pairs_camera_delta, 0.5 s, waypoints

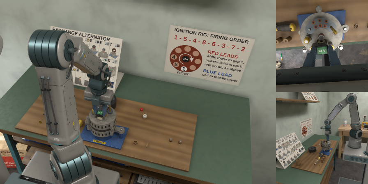R -163 84 1240, -5 74 67, 96 21 -17, 29. Base. Camera 1087, 4 -74 -67

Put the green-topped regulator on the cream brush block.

position x=+0 y=+7 z=+6 grip=-14 | base forward=+0 left=+0 turn_left=+0.0
